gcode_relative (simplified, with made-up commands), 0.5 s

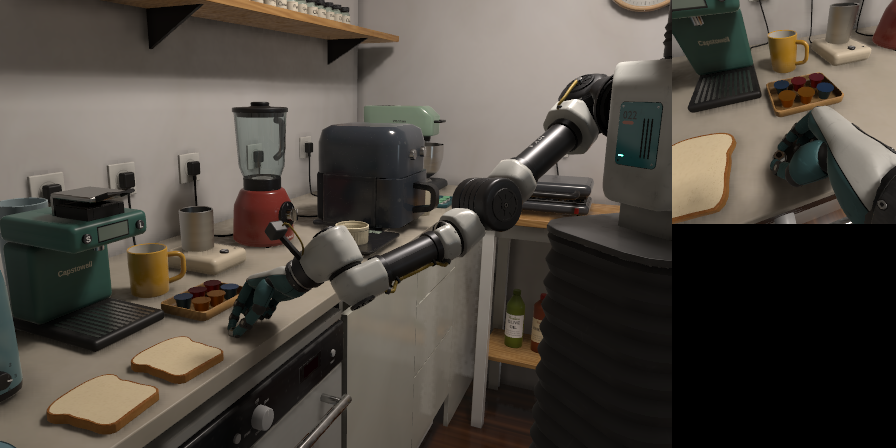R 743 -158 14, 62 13 -77, 21 -98 0, 6, tips 16 31 125, 16 60 126, 7 43 74, -10 40 66, -21 39 59. Camera 858 746 410, -30 -92 -23, -95 31 0

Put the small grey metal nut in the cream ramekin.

G91 G1 X-13.0 Y-17.3 Z43.6 A-0.1 B1.2 C-0.8 S0.0
M100 (thumb) -0.2 0.3 0.0
M100 (index) 0.0 0.8 0.3
M100 (middle) 0.1 0.2 -3.9
M100 (ring) 0.1 0.0 -3.6
M100 (little) 0.1 0.8 -3.3
